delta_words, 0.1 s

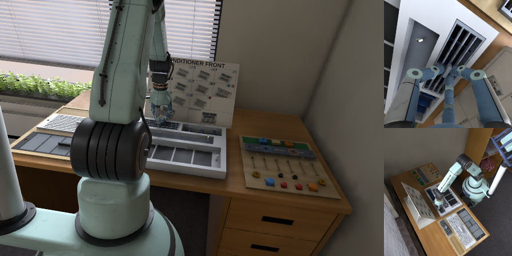R -98 508 827, 0 100 -3, 14 3 99, 10, tips 0 -17 146, 9 8 144, -7 8 145. Base. Camera 562, 4 54 84, 100 -7 0

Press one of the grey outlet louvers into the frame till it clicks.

R up 1 open 2t500501500i501500500m498500500 B500500500
